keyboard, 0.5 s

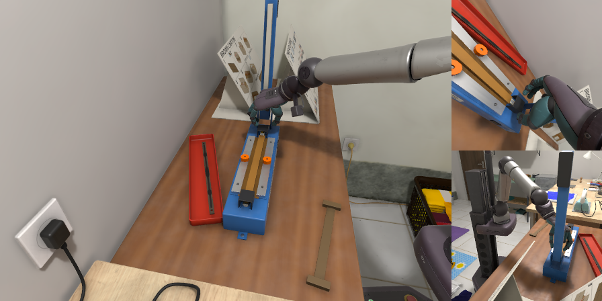R 109 476 800, 5 93 37, -98 -4 22, 42, tips 15 19 124, 24 76 126, 7 75 126, -10 40 66, -21 39 60. Base. Camera 596, -2 59 81, 100 4 0

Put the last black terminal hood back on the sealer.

> d33 r22 s39 k8 j2
